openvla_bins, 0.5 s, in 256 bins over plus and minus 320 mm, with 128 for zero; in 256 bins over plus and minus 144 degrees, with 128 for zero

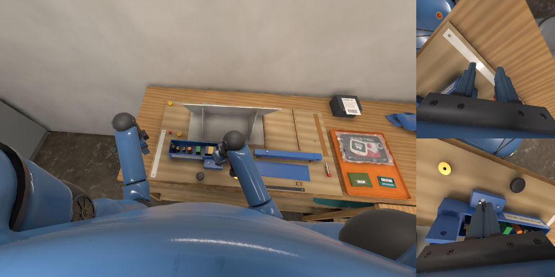R 52 108 792, -16 44 88, -90 31 -32, 5. L -301 47 826, 0 46 89, -56 -73 38, 36. Base. Camera 1671, 0 -46 -89

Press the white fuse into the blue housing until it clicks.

81 109 141 138 105 105 1 128 128 128 128 128 128 98 128 128 128
